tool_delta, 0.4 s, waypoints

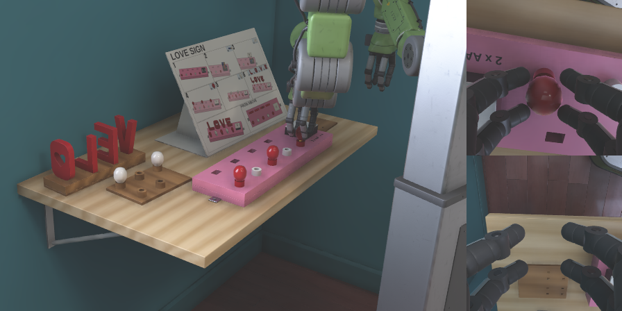R 437 558 1843, 0 100 0, -49 0 -87, 30, tips 18 -23 146, 18 23 147, -18 23 146, -18 -23 147. L 209 655 1695, 0 100 0, -42 0 -91, 25, tips 18 20 146, 18 -20 147, -18 -20 146, -18 21 146. Base. Camera 732, 2 40 92, 100 -4 0

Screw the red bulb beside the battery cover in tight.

R500501500500500500501t500499500i500500500m500501500r500500500 L500500499500500414501t500501500i500499500m500500500r500501500 B500500500
